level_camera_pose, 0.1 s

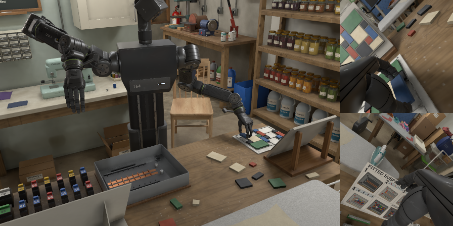R -309 376 944, 0 100 0, 22 0 -98, 81, tips 13 -10 103, 18 89 104, 3 90 105, -11 90 102, -24 88 86. L 386 794 1473, 5 99 -12, -44 13 89, 52, tips 13 -7 105, 20 -72 106, 5 -72 105, -8 -35 47, -18 -35 43. Base. Camera 837, -1 41 91, 100 3 0
R423594486500600500522500402081t500500500i500500500m500500500r500500500l500500500 L597699618505599488456513589052t500500500i500500500m500500500r500500500l500500500 B500500500

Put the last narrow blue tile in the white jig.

L596699618505599488456513589037t501486499i499507500m500508499l500501501
